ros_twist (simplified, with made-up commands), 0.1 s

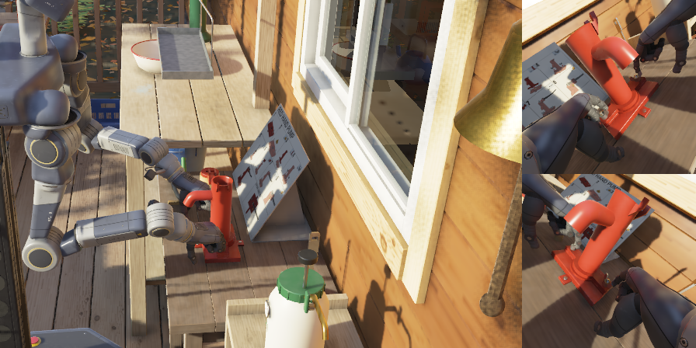R 456 -143 47, 18 19 -96, 89 39 24, 49, tips 15 5 124, 12 96 124, 6 44 74, -10 40 66, -21 40 60. L 454 41 46, 17 -20 -96, -87 43 -25, 50, tips 15 -6 125, 16 -98 124, 7 -43 74, -10 -40 66, -21 -39 59. Base. Camera 243 -1717 1132, 19 86 -47, 98 -18 6

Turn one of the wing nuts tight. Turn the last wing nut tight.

right_twist: {linear: {x: 0.000, y: 0.000, z: 0.000}, angular: {x: 0.00, y: 0.00, z: 0.00}}
right_gripper: {position: 0.034}
right_thumb: {thumb_x: 0.000, thumb_y: 0.000, thumb_z: 0.000}
right_index: {index_x: 0.004, index_y: -0.020, index_z: 0.001}
right_middle: {middle_x: 0.000, middle_y: 0.000, middle_z: 0.000}
right_ring: {ring_x: 0.000, ring_y: 0.000, ring_z: 0.000}
right_little: {little_x: 0.000, little_y: 0.000, little_z: 0.000}
left_twist: {linear: {x: 0.001, y: 0.003, z: 0.004}, angular: {x: 0.00, y: 0.00, z: 0.00}}
left_gripper: {position: 0.034}
left_thumb: {thumb_x: 0.000, thumb_y: 0.000, thumb_z: 0.000}
left_index: {index_x: -0.003, index_y: 0.021, index_z: 0.001}
left_middle: {middle_x: 0.000, middle_y: 0.000, middle_z: 0.000}
left_ring: {ring_x: 0.000, ring_y: 0.000, ring_z: 0.000}
left_little: {little_x: 0.000, little_y: 0.000, little_z: 0.000}
cmd_vel: {linear: {x: 0.000, y: 0.000}, angular: {z: 0.00}}
